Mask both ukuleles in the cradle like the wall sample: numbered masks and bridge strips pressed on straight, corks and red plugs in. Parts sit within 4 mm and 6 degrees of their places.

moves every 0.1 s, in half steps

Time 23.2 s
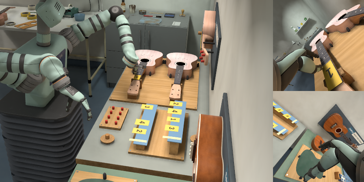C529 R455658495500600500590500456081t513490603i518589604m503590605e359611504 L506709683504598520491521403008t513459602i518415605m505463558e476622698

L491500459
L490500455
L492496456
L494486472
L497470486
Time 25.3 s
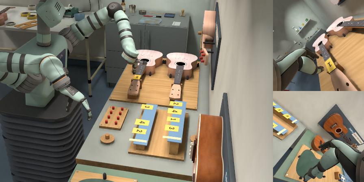C529 R455658495500600500590500456081t513490603i518589604m503590605e359611504 L506695666504598519492520402013t512465604i516416606m505463559e476614687

L494502450487484493500i496511500
L490504431481478490500i499510499
L489504421479474486500i500510500m500500501
L491504416477472486500i500511500
L489504417477472486500i500512500e520538474
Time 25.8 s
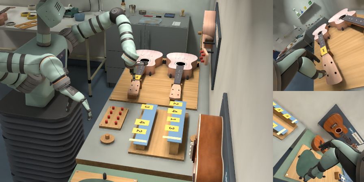C529 R455658494500600500590500456081t513490603i518589604m503590605e359611504 L504697644512599503517501401016t512478605i513436606m505463562e480619680

L489504417477472486500t501495499i500504499e518536472
L489504419475472488500t502484496i502514497m500500498e516534471
L489504417475472488500t501499500i500503500m499500500
L489506417477472486500t501492497i501512497m500500499
L489506417477472486500t499509502i499497501m500500501
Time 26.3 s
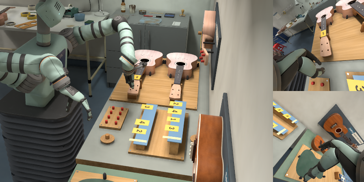C529 R455658495500600500590500456081t513490603i518589604m503590605e359611504 L502698622524596489539480410003t513471603i514447604m505464562e484628671

L489506417477472486500
L489506417475472486500
L489504415475472486500
L489504415477474486500t500502500
L489506417477474486500
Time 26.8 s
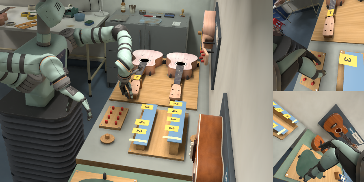C529 R455658495500600500590500456081t513490603i518589604m503590605e359611504 L499701596542588477557455432012t512478605i513443605m505463562e485637659

L489506415475472486500
L489506415475472486500
L491506414477472484500
L489506415477472484500e483536443
L489508417477474486500
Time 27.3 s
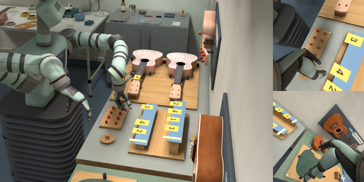C529 R455658494500600500590500456081t513490603i518589604m503590605e359611504 L497703572559576474565435460012t512479604i513443605m505463562e481645645

L494518424479474484500
L498532432480472480500
L504552448486472477500
L507562461490474479500
L506552475493480483500
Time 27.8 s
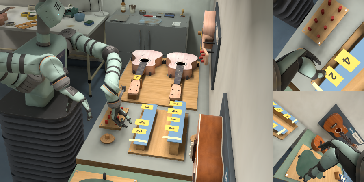C529 R455658494500600500590500456081t513490603i518589604m503590605e359611504 L498715557577562482560421486012t512479604i513443605m505463562e474656630

L505534486495488486500
L502514494497494492500
hold
hold
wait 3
L500496504
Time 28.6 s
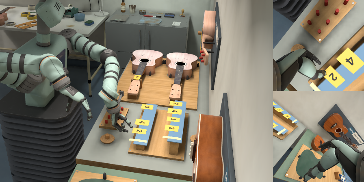C529 R455658494500600500590500456081t513490603i518589604m503590605e359611504 L499718555580558485557418489012t512479604i513443605m505463562e471659627

hold
hold
hold
L504498502t501495500i500504500e498496494
L510500501e495494490
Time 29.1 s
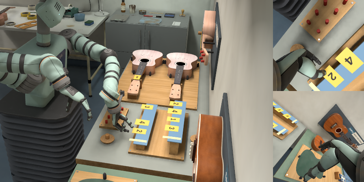C529 R455658495500600500590500456081t513490603i518589604m503590605e359611504 L500719555580558485557418489010t513476604i513445605m505463562e471659627

L520502498t500495500i500504500e491496487
L526500498t500496500i500504500
L522500500t500496500i500504500
L514498501t500496500i500504500
L506496502t500496500i501505500
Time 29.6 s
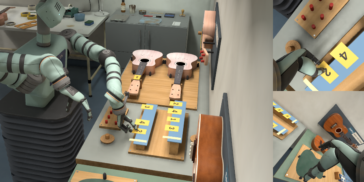C529 R455658494500600500590500456081t513490603i518589604m503590605e359611504 L506719554580558485557418489001t513471605i513450605m505463562e469659625

L500496502t500496500i501505500
Lt500495500i501505500
Lt499495500i500505500
Lt500499499i500502499
Lt500497498i500503498m500500498
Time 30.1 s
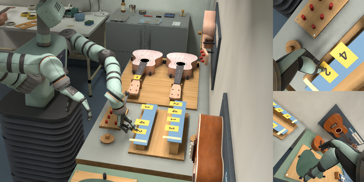C529 R455658495500600500590500456081t513490603i518589604m503590605e359611504 L506719554580558485557418489000t513468605i514457605m505463562e469659625

L502486502
L504472504i500499500m500500497
L505454510500502500500i500499500
L505436518500506500500
L503420532500514500500
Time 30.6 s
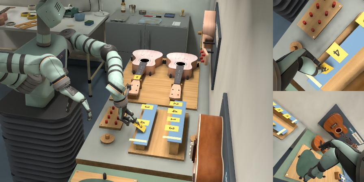C529 R455658494500600500590500456081t513490603i518589604m503590605e359611504 L507710555580558483556418488000t513468604i514458605m505463559e472653627

L504412548500520500500
L510424569502524502500
L515444589502530506500
L520468601504532506500
L525488606504532506500
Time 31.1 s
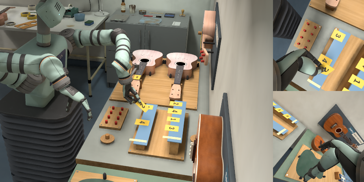C529 R455658495500600500590500456081t513490603i518589604m503590605e359611504 L510694574572560465553420473000t513468604i514458605m505463559e483640652

L525496608505532508500
L523498608507530507500
L523498608507530507500e504508602
L525498608507532507500
L525498608505532508500
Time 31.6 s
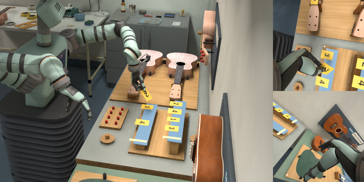C529 R455658495500600500590500456081t513490603i518589604m503590605e359611504 L518693605553566447546425453000t513468604i514458605m505463559e486639682

L523498608504532506500
L517496607506532505500
L509496608508532505500t502496499m500500499
L497496607508532503500
L489496607508532503500
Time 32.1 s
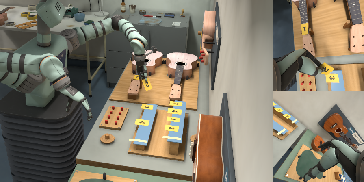C529 R455658495500600500590500456081t513490603i518589604m503590605e359611504 L520693634533571438532430436000t513468604i514458605m505463558e478637706

L485498606508530503500
L484498604508530501500
L484496604508532501500
L482496604508532503500
L482496604508532503500
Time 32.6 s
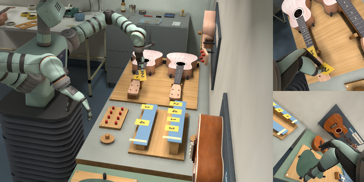C529 R455658495500600500590500456081t513490603i518589604m503590605e359611504 L515693663512576437513435425000t513468604i514458605m505463558e464634725

L482498604508532501500
L482496602508532501500
L484498600508530503500
L491506591508528501500
L499514580508526499500
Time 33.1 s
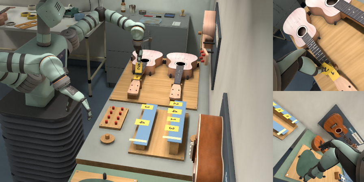C529 R455658495500600500590500456081t513490603i518589604m503590605e359611504 L512694690494580441492441420000t513468604i514458605m505463558e450633736

L503514556506520500500
L505510532504512500500
L503504514
hold
hold
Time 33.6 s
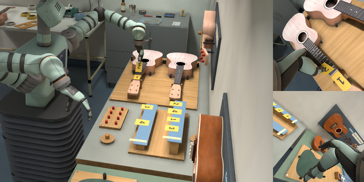C529 R455658495500600500590500456081t513490603i518589604m503590605e359611504 L513697696489582444485443420000t513468604i514458605m505463558e448633737

hold
hold
hold
L498498496
hold
hold
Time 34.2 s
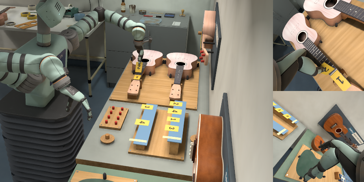C529 R455658495500600500590500456081t513490603i518589604m503590605e359611504 L512697696489582444485443419000t513468604i514458605m505463558e449633737

hold
L498502494504496502500
L499506490510492503500
L499512490516490505500
L499518492522490504500
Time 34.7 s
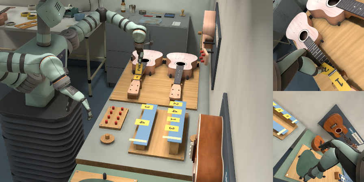C529 R455658495500600500590500456081t513490603i518589604m503590605e359611504 L513700694490587451492450414000t513468604i514458605m505463558e452634735

L502520500526492500500
L501518508528498498500
L499516508530500496500e524496480
L498514502534500493500
L498512498536500493500
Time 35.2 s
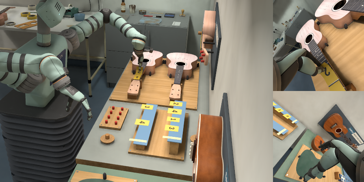C529 R455658495500600500590500456081t513490603i518589604m503590605e359611504 L513705696494596474493474404000t513468604i514458605m505463558e459634730

L498510496536500493500
L498510494534500493500
L496510494534500493500
L496508494536500495500
L496506494534500495500
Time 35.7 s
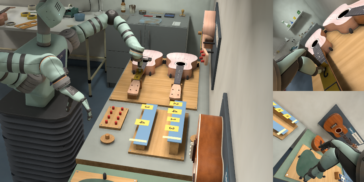C529 R455658495500600500590500456081t513490603i518589604m503590605e359611504 L513708696500600507492507401000t513468604i514459605m505463558e468633720

L498508496526500496500
L498508500518500497500
L498508502510500499500
hold
hold
